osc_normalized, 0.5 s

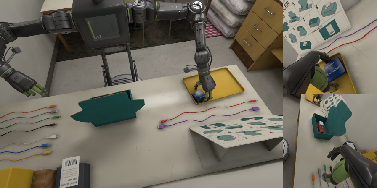R 389 -373 171, 0 0 -100, 60 80 -1, 49, tips 15 15 125, 24 79 125, 6 79 126, -10 40 66, -22 39 59. L 492 496 23, 1 -1 -100, -96 -27 0, 72, tips 15 -3 124, 24 -90 125, 7 -90 125, -10 -40 66, -21 -39 59. Base. Camera 870 105 755, -52 5 -85, 17 98 -5

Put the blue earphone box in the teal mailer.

[0.000, 0.000, 0.000, 0.000, 0.000, 0.000, -0.04, 0.000, 0.000, 0.000, 0.000, 0.000, 0.000, 0.000, 0.000, 0.000, 0.000, 0.000, 0.000, 0.000, 0.000, 0.000, 0.001, 0.001, -0.006, 0.000, 0.000, 0.000, -0.07, 0.001, -0.043, 0.000, 0.000, 0.049, 0.000, 0.000, 0.053, 0.000, 0.000, 0.000, 0.000, 0.000, 0.000, 0.000, 0.000, 0.000, 0.000]
